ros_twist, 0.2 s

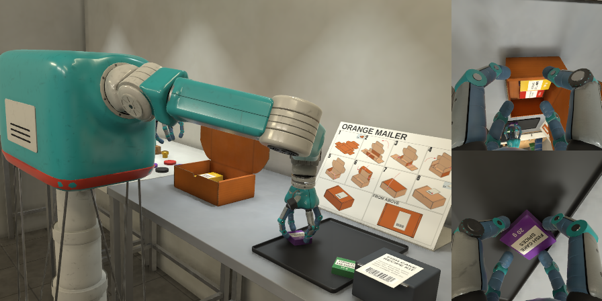R 377 -453 28, 1 0 -100, 44 90 1, 54, tips 0 -36 123, 35 0 123, 0 31 121, -35 0 123. L 453 183 166, 13 -34 -93, 73 66 -14, 56, tips 0 35 123, 35 0 123, 0 -35 123, -35 0 123. Base. Camera -454 -991 448, 70 68 -21, 71 -71 4

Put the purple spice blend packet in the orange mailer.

right_twist: {linear: {x: -0.002, y: -0.002, z: 0.000}, angular: {x: -0.02, y: 0.01, z: 0.00}}
right_gripper: {position: 0.061}
right_thumb: {thumb_x: 0.000, thumb_y: 0.000, thumb_z: 0.000}
right_index: {index_x: 0.000, index_y: 0.000, index_z: 0.000}
right_middle: {middle_x: 0.000, middle_y: 0.007, middle_z: 0.003}
right_ring: {ring_x: 0.000, ring_y: 0.000, ring_z: 0.000}
left_twist: {linear: {x: 0.000, y: 0.000, z: 0.000}, angular: {x: 0.00, y: 0.00, z: 0.00}}
left_gripper: {position: 0.057}
left_thumb: {thumb_x: 0.000, thumb_y: 0.000, thumb_z: 0.000}
left_index: {index_x: 0.000, index_y: 0.000, index_z: 0.000}
left_middle: {middle_x: 0.000, middle_y: 0.000, middle_z: 0.000}
left_ring: {ring_x: 0.000, ring_y: 0.000, ring_z: 0.000}
cmd_vel: {linear: {x: 0.000, y: 0.000}, angular: {z: 0.00}}
